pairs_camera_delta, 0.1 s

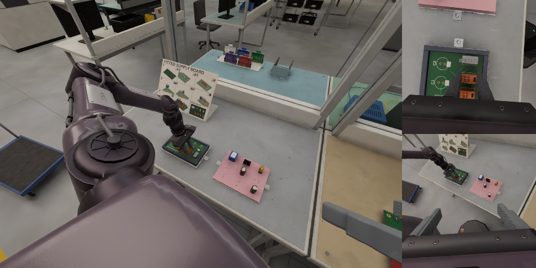R 210 96 195, -22 1 97, 97 7 22, 110. L -59 86 838, 34 76 55, -51 65 -57, 28. Base. Camera 741, 0 -66 -75

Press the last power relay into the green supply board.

R: position x=+0 y=+0 z=+0 rotation rx=+0.1 ry=+0.0 rz=+0.0 | L: position x=+0 y=+0 z=+1 rotation rx=+0.0 ry=-0.1 rz=+0.0 grip=-27 | base forward=+0 left=+0 turn_left=+0.0
